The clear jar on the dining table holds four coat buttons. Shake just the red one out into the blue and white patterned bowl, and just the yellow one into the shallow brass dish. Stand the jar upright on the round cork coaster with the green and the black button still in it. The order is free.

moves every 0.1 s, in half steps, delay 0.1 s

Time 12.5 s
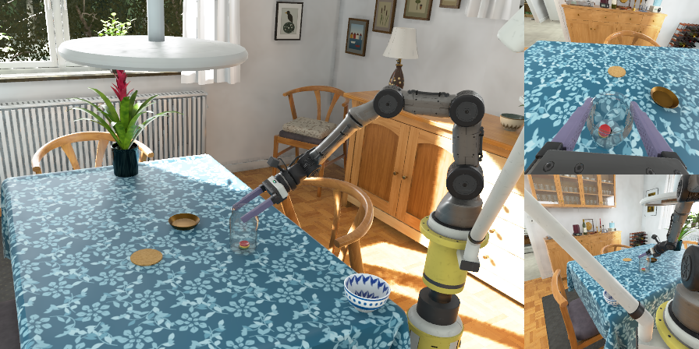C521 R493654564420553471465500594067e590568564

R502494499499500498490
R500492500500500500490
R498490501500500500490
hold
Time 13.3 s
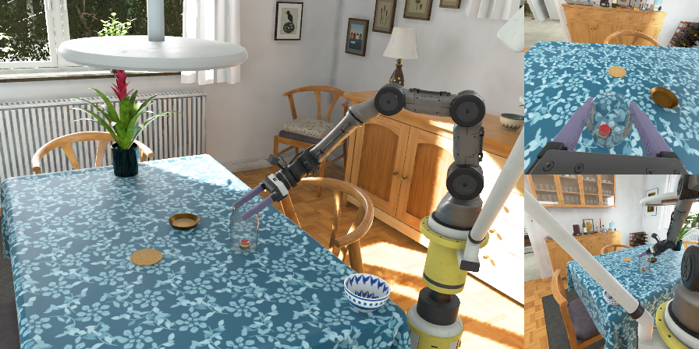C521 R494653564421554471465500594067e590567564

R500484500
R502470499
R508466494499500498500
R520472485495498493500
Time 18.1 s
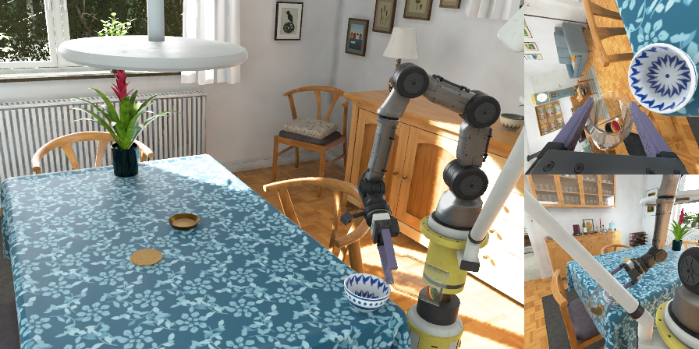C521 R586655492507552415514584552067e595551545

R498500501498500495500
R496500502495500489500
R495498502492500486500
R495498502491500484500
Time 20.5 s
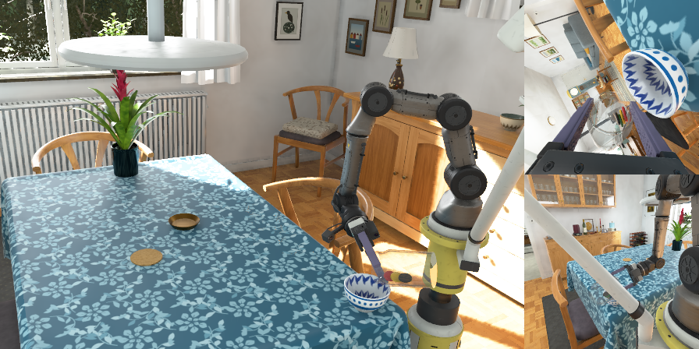C521 R579655496522531407543582537067e578564552

R521506488
R507500497
R479492512
R493496503
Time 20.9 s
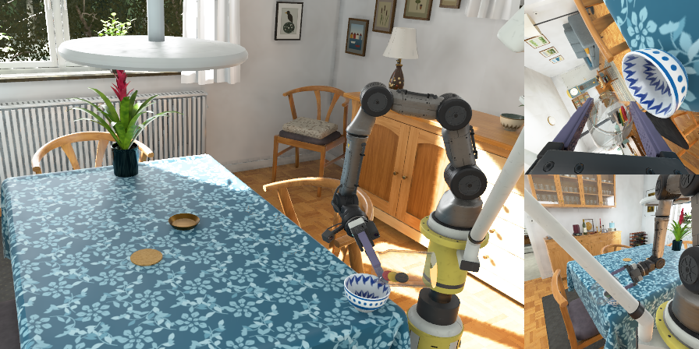C521 R579655496522531407543582537067e577564552

R521506488499500498500
R507500497
R479492512
R493498503
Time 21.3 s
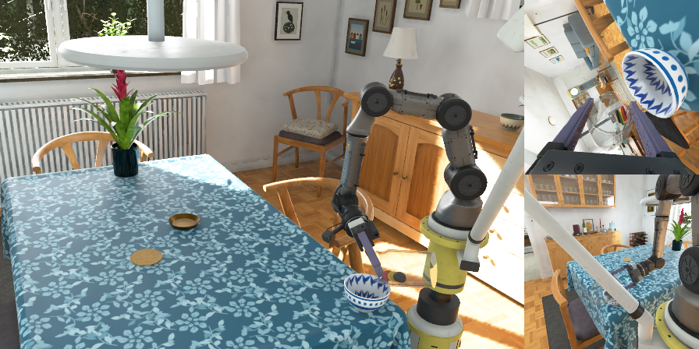C521 R579655496522530407543582537067e577564552

R521506488
R507500497
R479492512
R495498504
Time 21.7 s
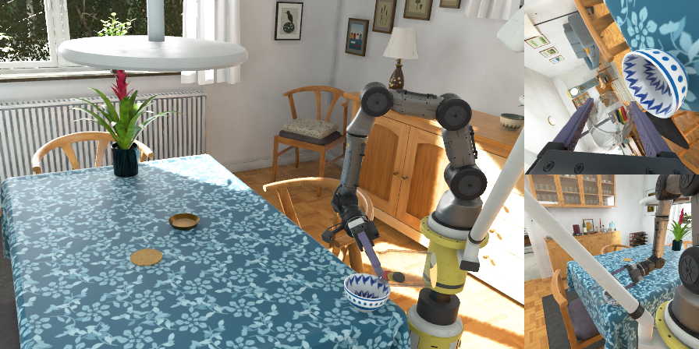C521 R579655496522530407543582537067e577564552

R522506490
R505500498
R479492512
R495496502
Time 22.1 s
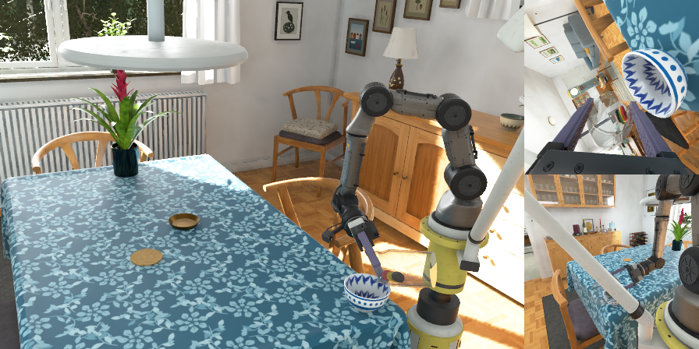C521 R579655496522530407543582537067e577564552

R525506487
R525506487
R511502495
R502500499
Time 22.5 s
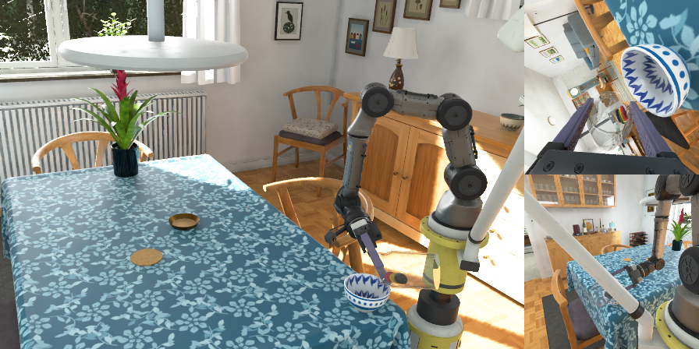C521 R582656494522530407543582537067e578565551

hold
hold
R475490513
R460486522498500496500
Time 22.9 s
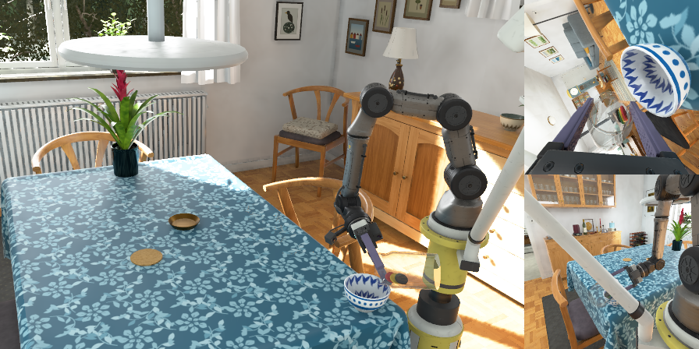C521 R580656495522530407543582537067e577565552

R489496505
R524506485
R504500498
R469490518497500497500
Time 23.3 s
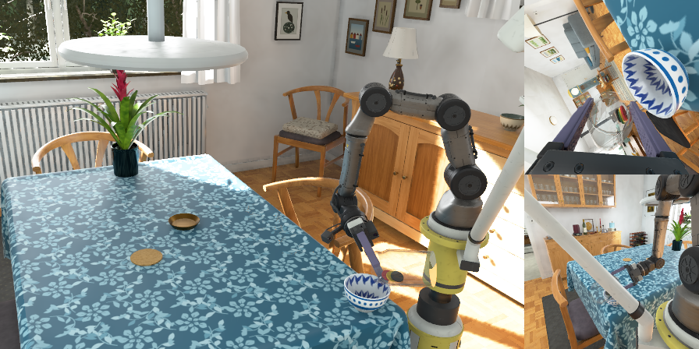C521 R579655495523530407544582537067e577565552

R492496506
R529508483
R505500496499502498500
R465488520498500496500
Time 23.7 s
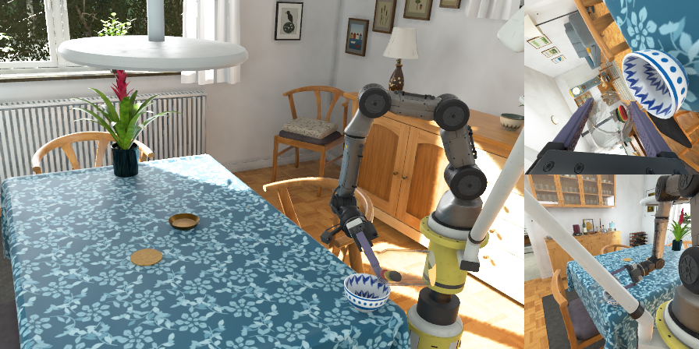C521 R579655495522528407545582536067e576566552

R490496507
R532510484
R504500498498502495500
R460486522496500491500
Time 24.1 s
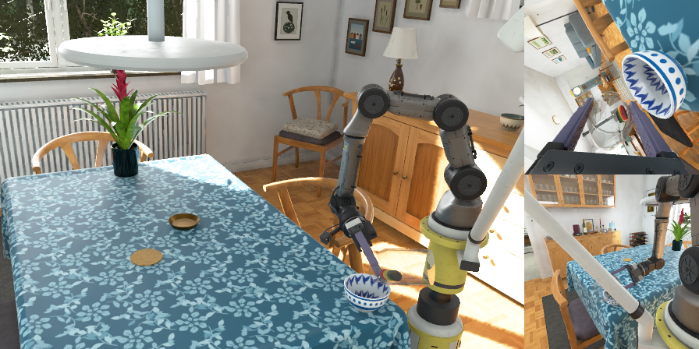C521 R578655496523527406547581535067e576566553

R490496507
R544512476
R544512476
hold
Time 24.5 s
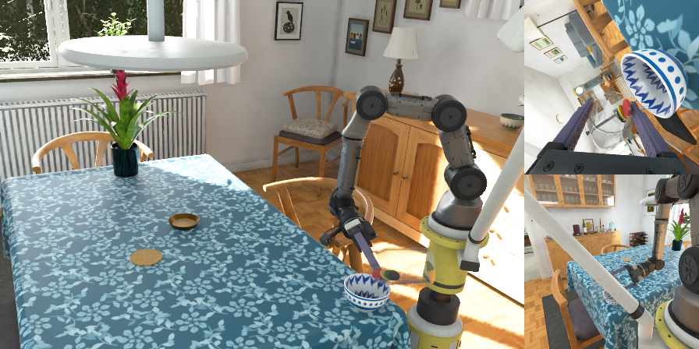C521 R581656494524526406548580534067e575568552

R502500499
hold
hold
hold
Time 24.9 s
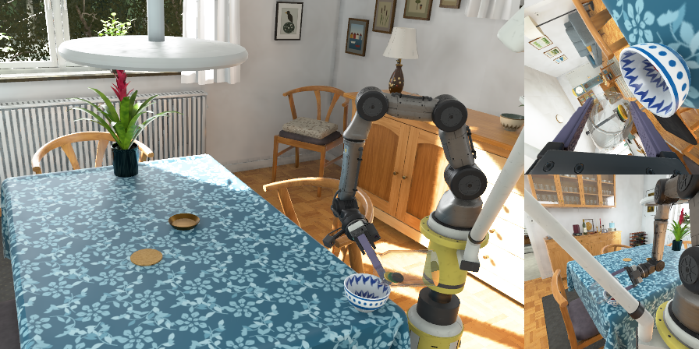C521 R582656494524526406548580535067e575568552

R500490500501500502500
R498482501503500507500
R493484505506502515500
R485490511508504518500
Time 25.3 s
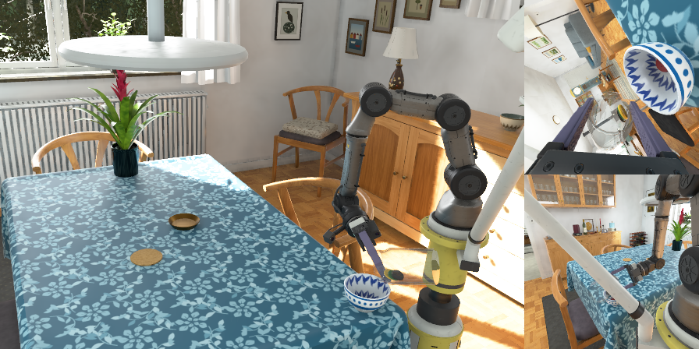C521 R581654495521530407543582537067e579563551

R463496525510512517500
R440500537511520515500
R426500546507524510500
R423502549504526505500
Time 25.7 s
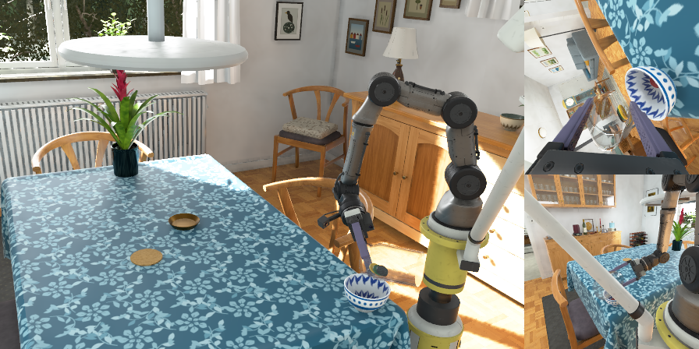C521 R569653502505539408538584538067e583558556

R424502551503528503500
R424504551501528502500
R424506551501526502500
R422506552503526501500
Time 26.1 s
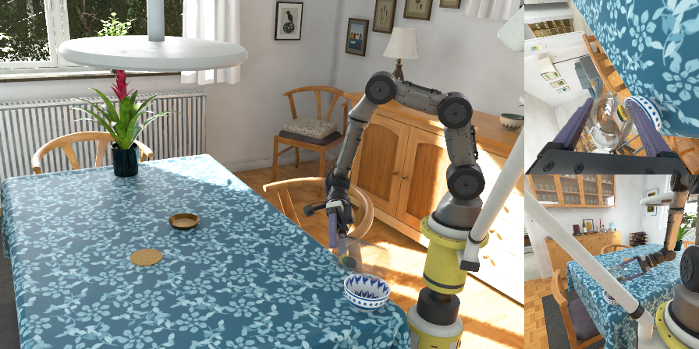C521 R553654513486540410543585531067e582560563

R422504552503526501500
R424504551502526499500
R425506553500526500500
R425506553500526500500
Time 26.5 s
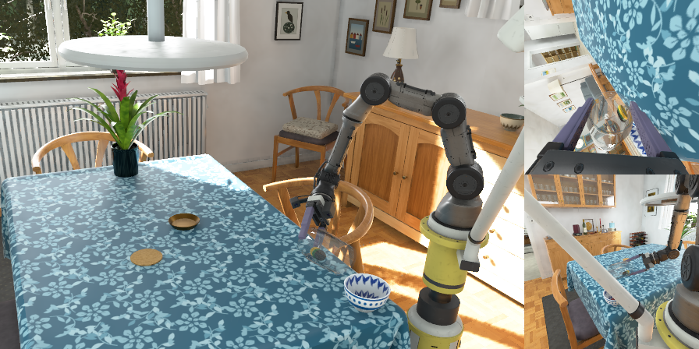C521 R536656525468542415548584523067e580562568

R425506553500528500500
R425504553500528500500
R425504553500526500500
R425504553500526500500
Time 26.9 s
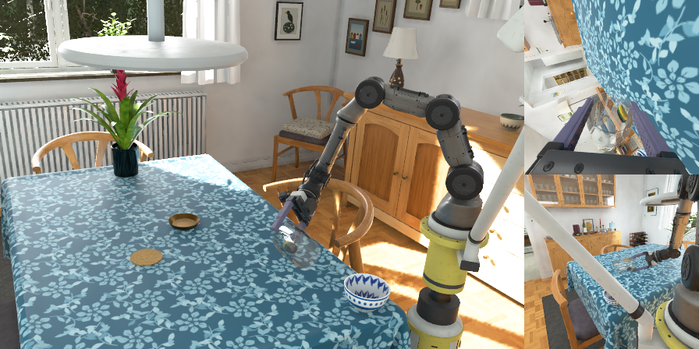C521 R519657536451542423552584513067e578565571

R426504555498526501500
R426506555497528499500
R426506555499528498500
R426504555500526500500
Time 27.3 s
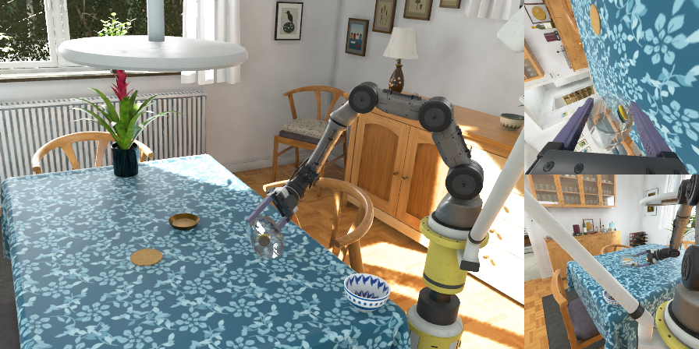C521 R502659548437542435554584502067e575569574

R426504555500526500500
R426504555500526500500
R428504554500526500500
R428504554500526500500
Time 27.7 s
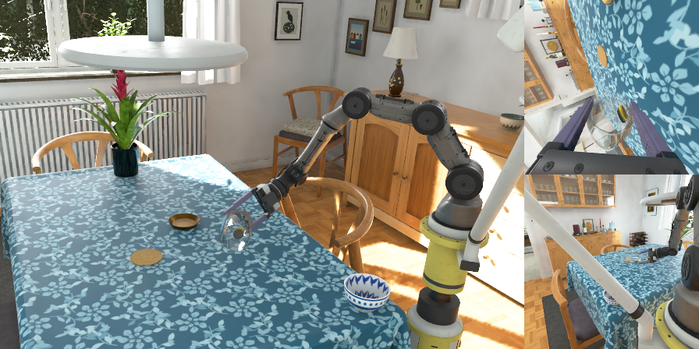C521 R486660560425543449553584492067e571574575

R428504554500526500500
R428504556498526501500
R428504556498528501500
R428504556500528500500
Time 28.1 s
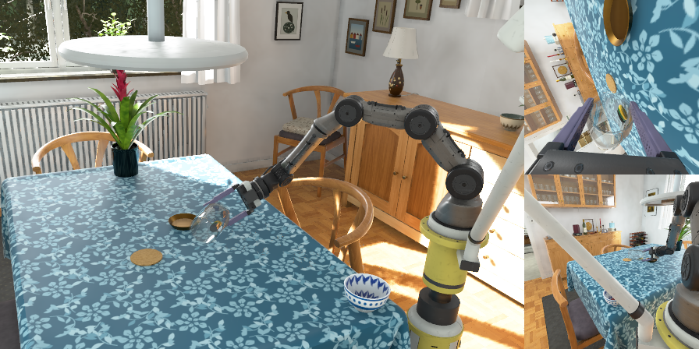C521 R470661572417543465551584481067e566580575

R427504556500526500500
R428504556497526503500
R428504554495526504500
R429502553493526505500
